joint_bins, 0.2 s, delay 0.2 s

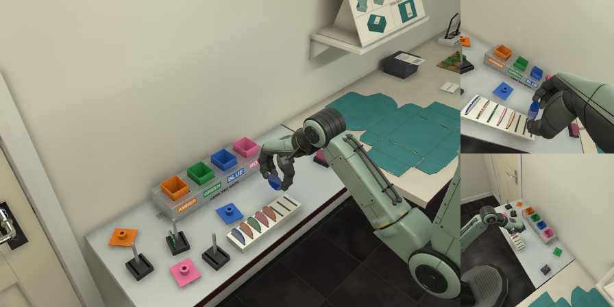R joints 6 -7 130 -5 -86 7, 496 -42 154, 0 0 -100, 97 -24 0, 41, tips 19 25 148, 31 89 150, 8 80 149, -13 51 68. Torso joints 775. Base. Camera 34 570 843, 57 -54 -62, -71 -70 -4

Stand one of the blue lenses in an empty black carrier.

96 138 130 110 113 147 58 128 128 128 128 128 128 128 128 128 128 128 128 128 128 128 128
